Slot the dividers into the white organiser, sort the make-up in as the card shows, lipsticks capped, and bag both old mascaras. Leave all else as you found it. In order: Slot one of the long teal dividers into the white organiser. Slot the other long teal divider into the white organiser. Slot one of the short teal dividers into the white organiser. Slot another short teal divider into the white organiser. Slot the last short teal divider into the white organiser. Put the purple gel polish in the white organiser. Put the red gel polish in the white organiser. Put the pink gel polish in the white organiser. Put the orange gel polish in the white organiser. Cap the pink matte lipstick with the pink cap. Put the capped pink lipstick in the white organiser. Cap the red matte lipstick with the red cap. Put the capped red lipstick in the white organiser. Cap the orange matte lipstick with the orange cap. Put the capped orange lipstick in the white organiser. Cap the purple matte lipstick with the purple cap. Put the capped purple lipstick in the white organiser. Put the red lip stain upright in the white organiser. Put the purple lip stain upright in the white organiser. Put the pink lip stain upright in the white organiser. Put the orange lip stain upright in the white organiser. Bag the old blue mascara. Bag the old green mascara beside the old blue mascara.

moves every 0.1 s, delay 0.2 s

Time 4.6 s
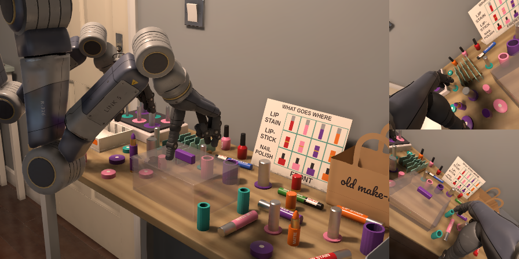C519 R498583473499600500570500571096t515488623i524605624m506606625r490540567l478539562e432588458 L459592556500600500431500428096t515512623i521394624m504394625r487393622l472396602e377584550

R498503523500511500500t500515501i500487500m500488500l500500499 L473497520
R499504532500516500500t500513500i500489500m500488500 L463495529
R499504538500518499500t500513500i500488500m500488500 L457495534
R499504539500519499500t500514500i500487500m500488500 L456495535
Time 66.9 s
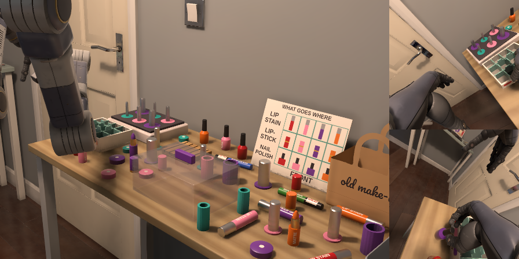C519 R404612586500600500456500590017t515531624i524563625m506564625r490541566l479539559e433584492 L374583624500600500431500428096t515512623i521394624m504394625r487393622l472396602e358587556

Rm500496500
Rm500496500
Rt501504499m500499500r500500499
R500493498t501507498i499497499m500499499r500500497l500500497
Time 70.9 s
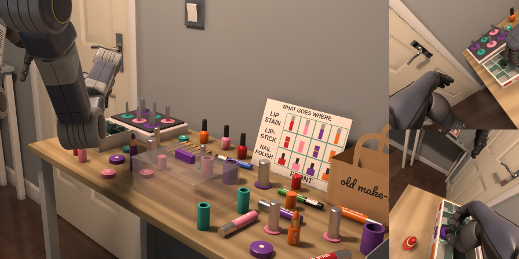C519 R422610592496600501456498590019t515530625i524564625m506563625r490541562l479539557e437582496 L374583624500600500431500428096t515512623i521394624m504394625r487393622l472396602e358587556

R518459496500503500500t500498500i500501500m500502501r500500502
R534467493500504500500r500500502l500500501
R547481490499506500500i500501500
R554491489499507500500
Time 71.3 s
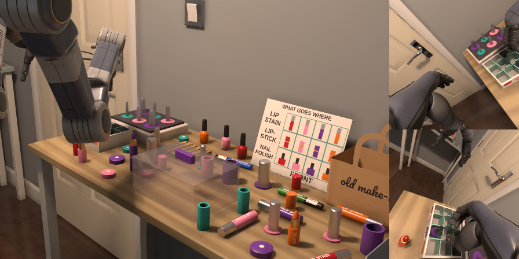C519 R430595591497600501460498592021t515529625i524564625m506565626r490541564l479539559e441580500 L374583624500600500431500428096t515512623i521394624m504394625r487393622l472396602e358587556

R555497489500507499500r500499501
R555499489500507499500
R555499489500508499500
R555499489500508499500
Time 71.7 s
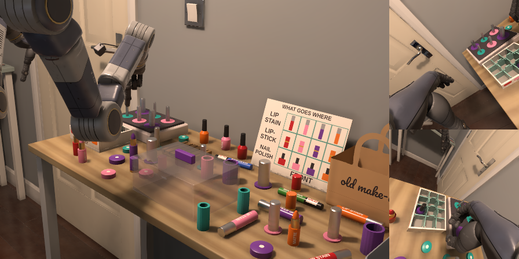C519 R454592587497600501470498595022t514528624i524565625m506565626r490540566l479539560e446579499 L374583624500600500430500428096t515512623i521394624m504394625r487393622l472396602e358587556

R555500489500507499500
R555500489499507499500
R555499489500507499500
R554499489500507499500
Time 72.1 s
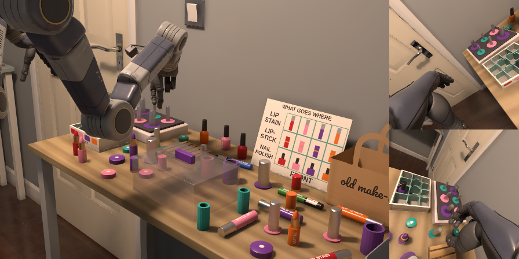C519 R479592583498600500481499598022t514528624i524565625m506565626r490540566l479539560e453577499 L374583624500600500431500428096t515512623i521394624m504394625r487393622l472396602e358587556

R554499489500508499500
R555499489500508499500
R555499489500507499500
R554500490500507499500
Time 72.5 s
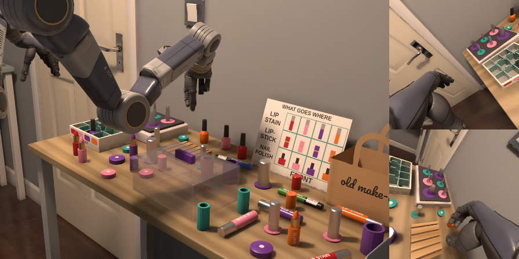C519 R503592578499600501492499600022t514528624i524565625m506565626r490540566l479539560e462572500 L374583624500600500431500428096t515512623i521394624m504394625r487393622l472396602e358587556

R554501490500508499500
R552505489500507499500
R546510490500506499500
R528517494500504499500
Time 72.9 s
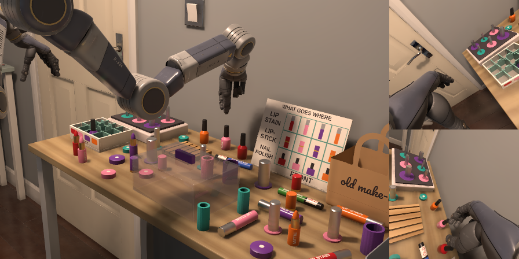C519 R527594574499600500503500600022t514528624i524565625m506565626r490540566l479539560e473563502 L374583624500600500431500428096t515512623i521394624m504394625r487393622l472396602e358587556

R510520498500502499500
R500513499
hold
hold
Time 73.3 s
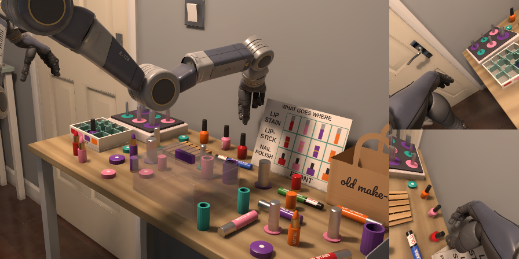C519 R535601573500600500507500600022t514528624i524565625m506565626r490540566l479539560e475560502 L374583624500600500431500428096t515512623i521394624m504394625r487393622l472396602e358587556

hold
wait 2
R499500500
R498500500
hold
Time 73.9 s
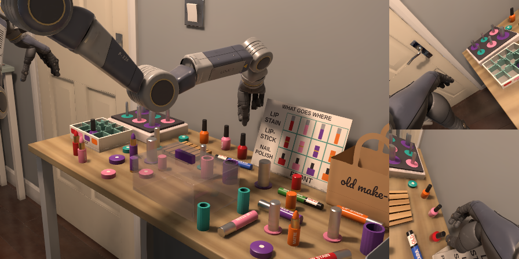C519 R535601573500600500507500600022t514528624i524565625m506565626r490540566l479539560e475560502 L374583624500600500431500428096t515512623i521394624m504394625r487393622l472396602e358587556

R499499499
hold
hold
R499511498
R499523496
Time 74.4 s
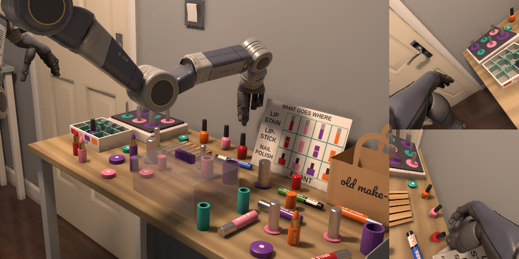C519 R535601573500600500507500600022t514528624i524565625m506565626r490540566l479539560e475560502 L374583624500600500431500428096t515512623i521394624m504394625r487393622l472396602e358587556

R499525496
R500520498t501505500i500496500m500495500
R500513499i500495500m500494500
Rt500505500i500495500m500494500
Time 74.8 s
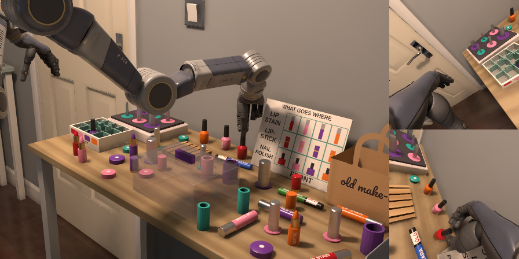C519 R535612572500600500507500600018t515530625i524563625m506563626r490540566l479539560e474562501 L374583624500600500431500428096t515512623i521394624m504394625r487393622l472396602e358587556

Rt500505500i500495500m500496500
Rt500504499i499498500m500497499
Rt500503500i500498500
R499498499t500503499i499498499m500498499
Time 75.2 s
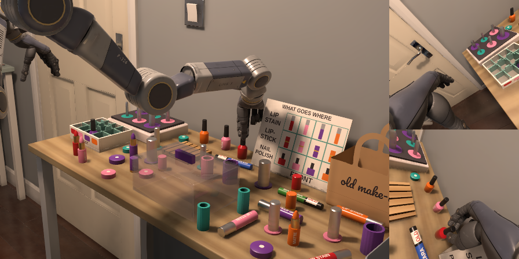C519 R535612572500600500507500600009t515534625i524559626m506558626r490540566l479539560e474562501 L374583624500600500431500428096t515512623i521394624m504394625r487393622l472396602e358587556

R499492499t501507498i499496499m500497499r500500497l501500498
R499485499
R499480499i500496499m500496499r500500497l501500497
R499479499t500506498r500500497l501500497
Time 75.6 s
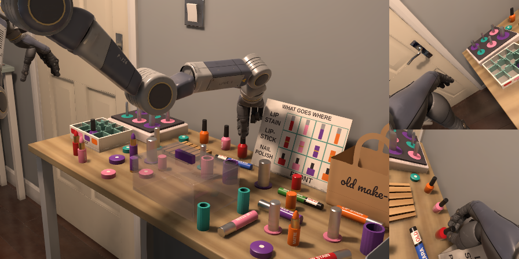C519 R535609572500600500507500600007t515536624i523558626m506558625r490540564l479539558e474562501 L374583624500600500431500428096t515512623i521394624m504394625r487393622l472396602e358587556

R499486499
R499494499r500500497l500500498
hold
Rr500501498l500501498
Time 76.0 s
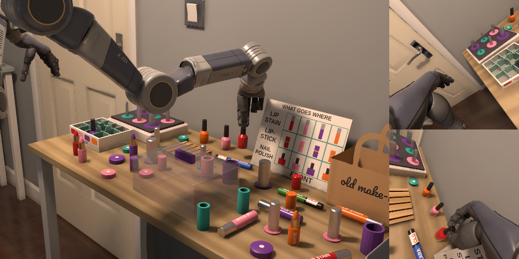C519 R535603572500600500507500600007t515536624i524558626m506557626r490540560l479539555e475561501 L374583624500600500431500428096t515512623i521394624m504394625r487393622l472396602e358587556

R499497500
R497489500
R492479501r499501499l500501499
R479471505500499500500
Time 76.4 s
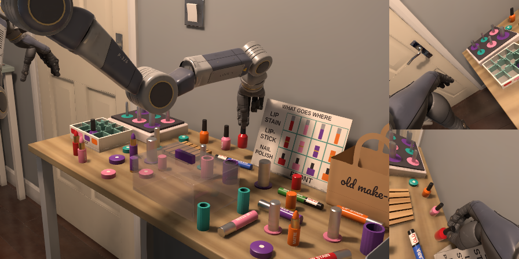C519 R534602572500600500507500600007t515536624i524558626m506557626r491541559l479540553e475561501 L374583624500600500431500428096t515512623i521394624m504394625r487393622l472396602e358587556

R466469508
R456474511500498500500
R451481512
R448487513501498501500
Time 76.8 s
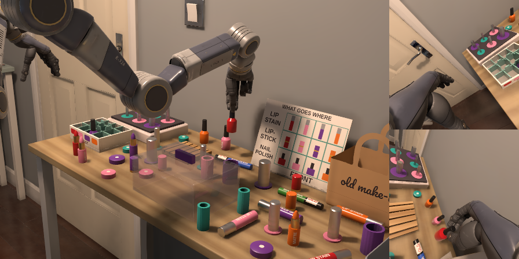C519 R519589577501600500505500600007t515536624i524558626m506557626r490541558l478541553e469565502 L374583624500600500431500428096t515512623i521394624m504394625r487393622l472396602e358587556

R448490514501498501500
R448493514500498501500
R447495514500497500500
R447497513
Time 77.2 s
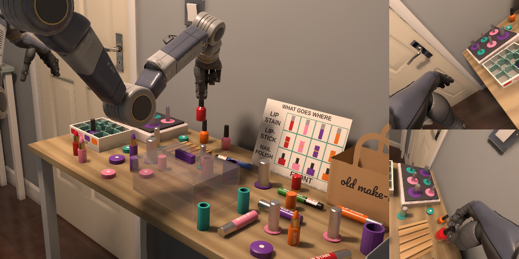C519 R498585582500600501503499600007t515536624i524558626m506557626r490541558l478541553e460571503 L374583624500600500431500428096t515512623i521394624m504394625r487393622l472396602e358587556

R447498513500498501500
R447498513500498501500
R448499514501498501500
R448500514501497500500
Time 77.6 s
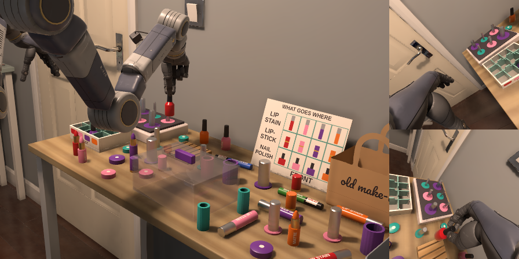C519 R475584588500600501499499600007t515536624i524558626m506557626r490541558l478541553e452575503 L374583624500600500431500428096t515512623i521394624m504394625r487393622l472396602e358587556

R447499513
R447500513500498501500
R447501513501498501500
R448501513501498500500
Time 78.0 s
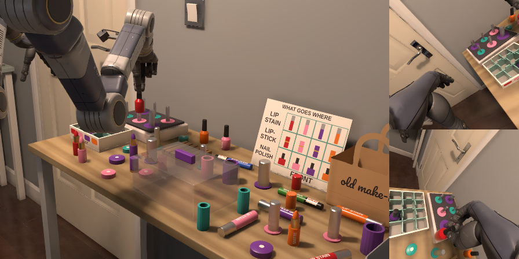C519 R449584596499600502495498600007t515536624i524558626m506557626r490541558l478541553e445576505 L374583624500600500431500428096t515512623i521394624m504394625r487393622l472396602e358587556

R448502513500498500500
R448503514501498500500
R448506513501498500500
R450508512501498500500
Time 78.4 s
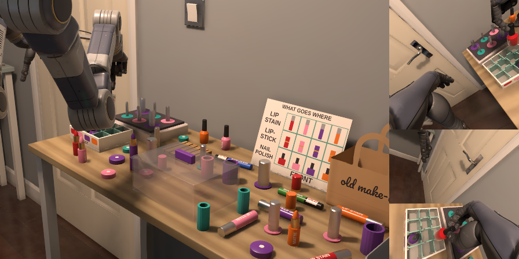C519 R428586601499600502493498600007t515536624i524558626m506557626r490541558l478541553e439575509 L374583624500600500431500428096t515512623i521394624m504394625r487393622l472396602e358587556

R455511511501498501500
R468514507
R482514504500499500500
R492509501
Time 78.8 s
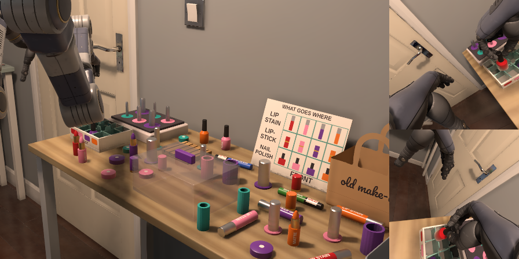C519 R408592607499600502490497599007t515536624i524558626m506557626r490541558l478541553e433574512 L374583624500600500431500428096t515512623i521394624m504394625r487393622l472396602e358587556

hold
hold
hold
hold
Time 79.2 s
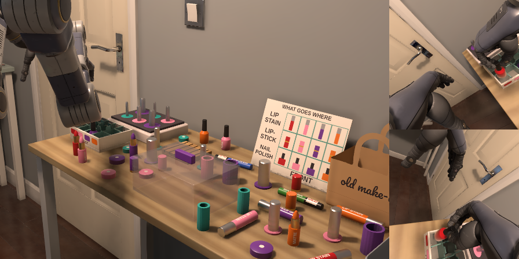C519 R407593607499600502490498599007t515536624i524558626m506557626r490541558l478541553e432574512 L374583624500600500430500428096t515512623i521394624m504394625r487393622l472396602e358587556

hold
R501499498
hold
R501499498
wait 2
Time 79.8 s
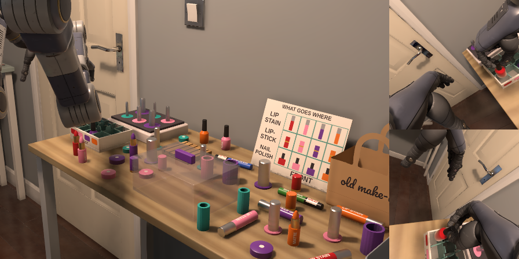C519 R408593607499600502490498599007t515536624i524558626m506557626r490541558l478541553e432574512 L374583624500600500431500428096t515512623i521394624m504394625r487393622l472396602e358587556

R501510499
R502522500
R502530499
R500532499
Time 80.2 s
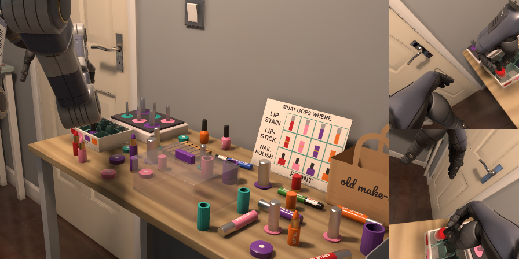C519 R408600607499600502490498599007t515536624i524558626m506557626r490541558l478541553e432575510 L374583624500600500431500428096t515512623i521394624m504394625r487393622l472396602e358587556

R500527499
R500519499t500504499m500497499
R500510498t500501500i500499500m500499500
R500504498t500499500i500501500m500501500
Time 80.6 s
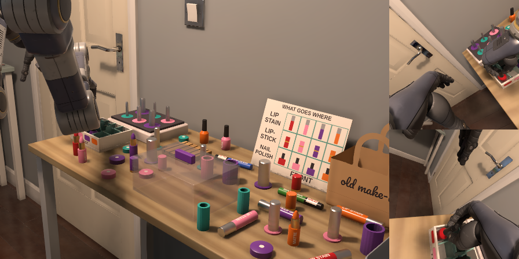C519 R408610607499600503490497599007t515535624i524557625m506557625r490541558l478541553e432578507 L374583624500600500431500428096t515512623i521394624m504394625r487393622l472396602e358587556

Rt500498500i500503500m500503500
R500501499t500497500i500504500m500504500
Rt500496500i500505500m500505500
hold
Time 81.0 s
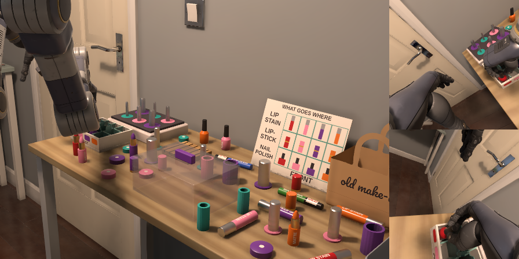C519 R408611607499600502490498599011t515533624i524560625m506559625r490541558l478541553e432578506 L374583624500600500431500428096t515512623i521394624m504394625r487393622l472396602e358587556

hold
Ri500501500m500502500r500500502l500499501
R501494498r500498503
R504484498r500498504l501498503
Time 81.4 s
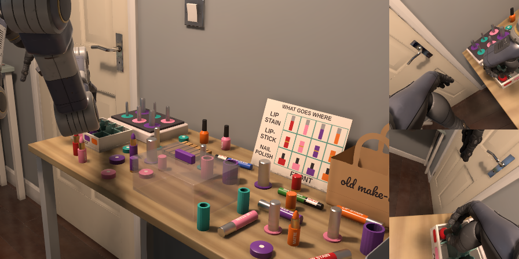C519 R408611607499600502490498599018t515530624i524564626m506563626r490541558l478541553e432578506 L374583624500600500431500428096t515512623i521394624m504394625r487393622l472396602e358587556

R513474497500502500500i499500500r500498503l501499505
R525469495500504500500r500500502
R537470493500505500500t500498500i500501500m500502500r500500502
R546476491500506500500r500500502l500500502
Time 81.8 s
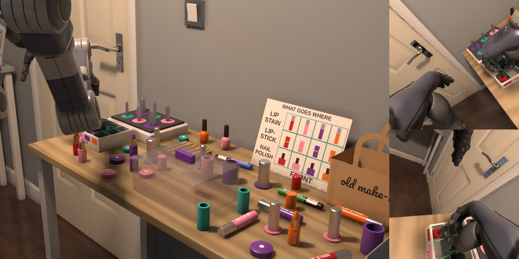C519 R414602606499600503493497600019t515530624i524564626m506564626r490539563l479539557e434577507 L374583624500600500431500428096t515512623i521394624m504394625r487393622l472396602e358587556

R550483491500506500500i500501500m500501500r500500502
R551489490499506500500
R552492490499507500500r500501501
R552494490499507500500r500501501
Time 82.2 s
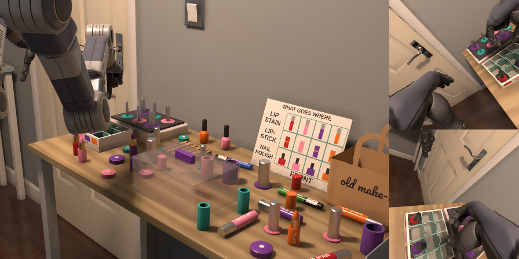C519 R438593602499600502503498600022t515528624i524565626m506565626r490539565l479539559e439577506 L374583624500600500430500428096t515512623i521394624m504394625r487393622l472396602e358587556

R553496491500507500500
R553498491500507499500
R553499490500507499500
R553499490500507500500
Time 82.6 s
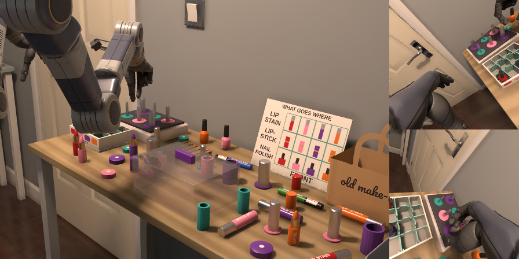C519 R462592599500600502514498599022t515528624i524565626m506565625r490540566l479539559e445576505 L374583624500600500431500428096t515512623i521394624m504394625r487393622l472396602e358587556

R553499490500507500500
R552500490499507500500
R552501490499507500500
R553501491500507499500
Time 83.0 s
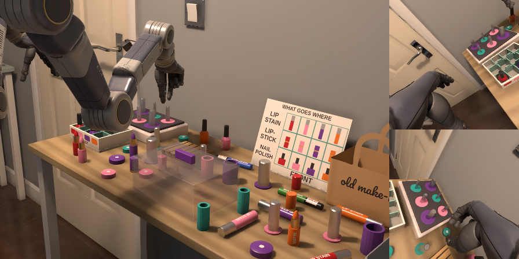C519 R482592596499600501523499597022t515528624i524565626m506565625r490540566l479539559e452574505 L374583624500600500431500428096t515512623i521394624m504394625r487393622l472396602e358587556

R553502490500507499500
R552504490500507500500
R551507491500507500500
R548510491500506499500
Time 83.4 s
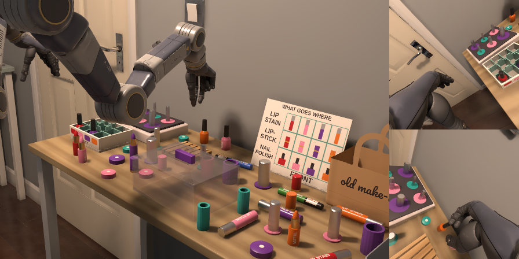C519 R509594592499600500534500594022t515528624i524565626m506565625r490540566l479539559e459569506 L374583624500600500431500428096t515512623i521394624m504394625r487393622l472396602e358587556

R539512492500505499500
R525514495
R512512497500502499500
hold
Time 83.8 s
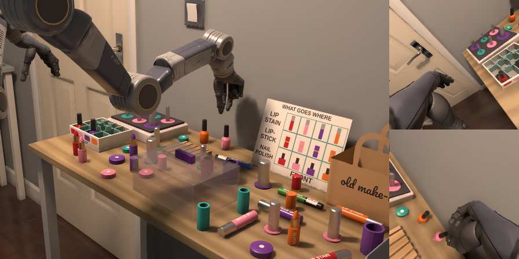C519 R523600589499600500540500592022t515528624i524565626m506565625r490540566l479539559e466565507 L374583624500600500431500428096t515512623i521394624m504394625r487393622l472396602e358587556

hold
hold
hold
R499500499
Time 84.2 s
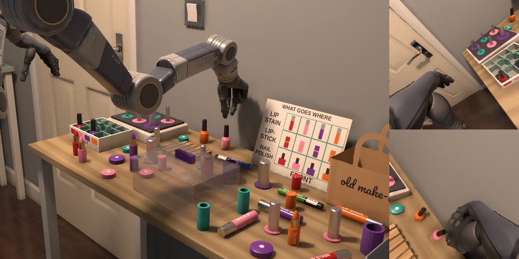C519 R524601589500600500541500591022t515528624i524565626m506565625r490540566l479539559e466565507 L374583624500600500431500428096t515512623i521394624m504394625r487393622l472396602e358587556

R499500500
hold
hold
R499499499
hold
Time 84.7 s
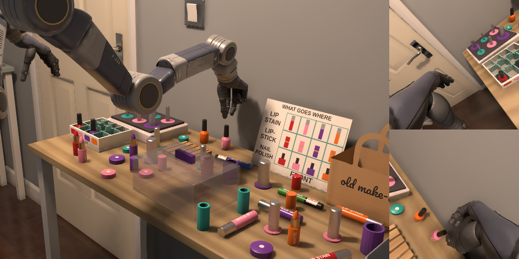C519 R524601589500600500541500591022t515528624i524565626m506565625r490540566l479539559e466565507 L374583624500600500431500428096t515512623i521394624m504394625r487393622l472396602e358587556

R499501499
R500511499
R500522500
R500525500
R500521499t500504500i500495500m500495500
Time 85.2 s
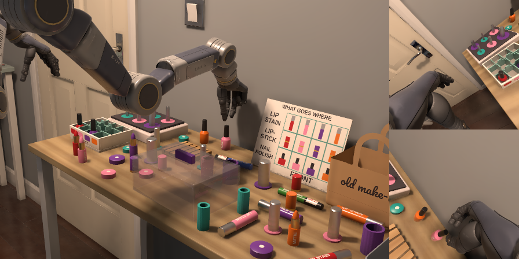C519 R524606590500600500541500591022t515528624i524565626m506565625r490540566l479539559e465565507 L374583624500600500431500428096t515512623i521394624m504394625r487393622l472396602e358587556

R499512499t500505500i500494500
R499504499i500494500m500494500
Rt500504500i500496500m500496500
Rt500502500i500499500m500499500
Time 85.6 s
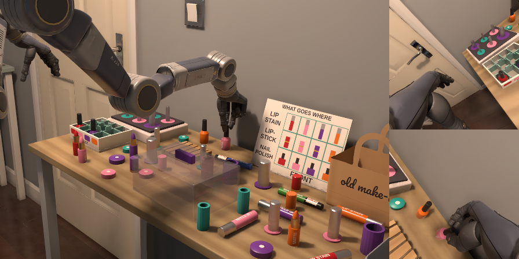C519 R524612590500600500541500591013t515532624i524560626m506560626r490540566l479539559e465566507 L374583624500600500431500428096t515512623i521394624m504394625r487393622l472396602e358587556

Rt501504499i500497499m500498499r500500499l500500499
R500498499t501507498i499496498m500496498r500500497l501500497
R499492499
R499484499i499496499r500500497
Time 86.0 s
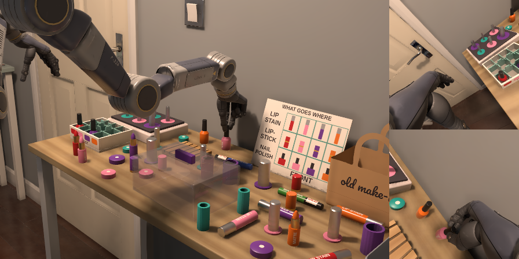C519 R524612590500600500541500591008t515535624i524557625m506558625r490540565l479539558e465566507 L374583624500600500431500428096t515512623i521394624m504394625r487393622l472396602e358587556

R499479499r500500497l501500497
R500479498
R500486498i500497499r500500497
Rt500506498l500501498
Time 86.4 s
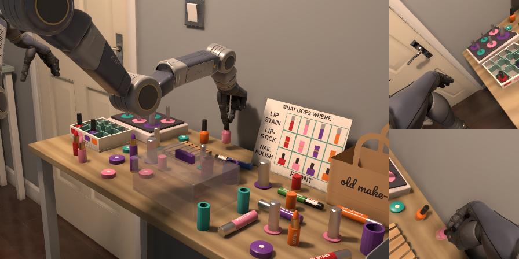C519 R524605590500600500541500591007t515535624i523556625m506558625r490540561l479539555e465565507 L374583624500600500431500428096t515512623i521394624m504394625r487393622l472396602e358587556

hold
Rr500501498
R499497499
R498489500r500501499l500501499
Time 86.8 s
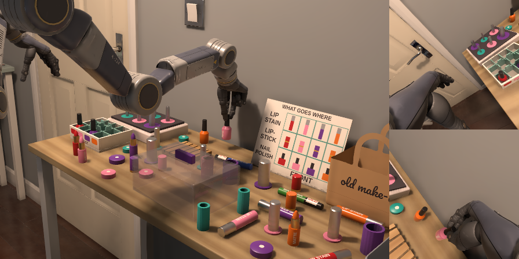C519 R524604590500600500541500591007t515535624i524556625m506558625r490540559l479540553e466565507 L374583624500600500431500428096t515512623i521394624m504394625r487393622l472396602e358587556

R495479500
R485469500500499500500
R473464501r499502499
R462468503500498501500
